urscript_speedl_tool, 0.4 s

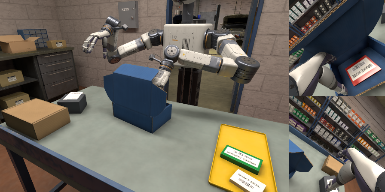R -246 137 876, -18 93 -33, -44 -38 -81, 96, tips 15 -12 123, 21 105 124, 4 106 126, -12 107 122, -28 105 102. L 42 323 717, -3 100 2, 62 0 78, 96, tips 15 10 124, 21 -102 125, 4 -104 126, -13 -104 122, -27 -101 104. Base. Camera 450, 0 40 92, 100 1 0

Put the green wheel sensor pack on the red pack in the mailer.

speedl(in_tool([0.000, 0.000, 0.000, 0.00, 0.00, 0.00]), a=5) # right
rq_move(0) # right
set_thumb([0.000, 0.000, 0.000]) # right
set_index([0.000, 0.000, 0.000]) # right
set_middle([0.000, 0.000, 0.000]) # right
set_ring([0.000, 0.000, 0.000]) # right
set_little([0.000, 0.000, 0.000]) # right
speedl(in_tool([-0.236, 0.013, -0.001, 0.00, -0.03, 0.03]), a=5) # left
rq_move(0) # left
set_thumb([0.000, 0.000, 0.000]) # left
set_index([0.000, 0.000, 0.000]) # left
set_middle([0.000, 0.000, 0.000]) # left
set_ring([0.000, 0.000, 0.000]) # left
set_little([0.000, 0.000, 0.000]) # left
set_base([0.000, 0.000, 0.000])
